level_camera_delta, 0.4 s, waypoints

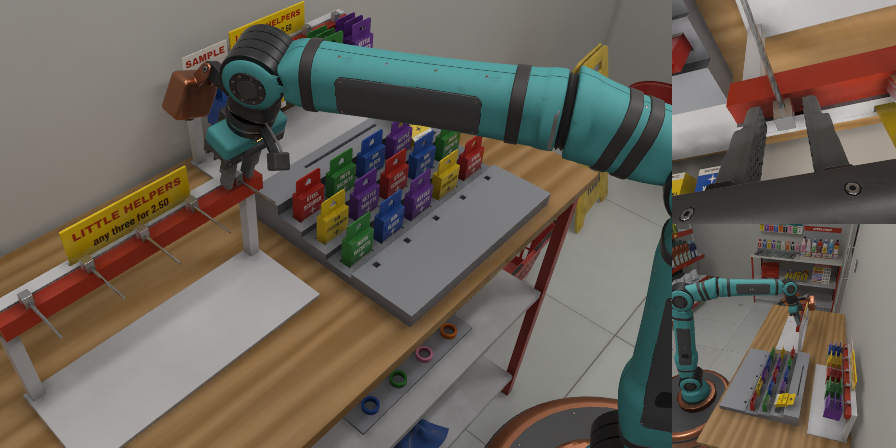R -136 639 805, -23 95 22, -69 0 -72, 30. Camera 854, 1 68 74, 100 -2 0

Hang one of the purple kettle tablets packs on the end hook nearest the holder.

R531476504501500501500
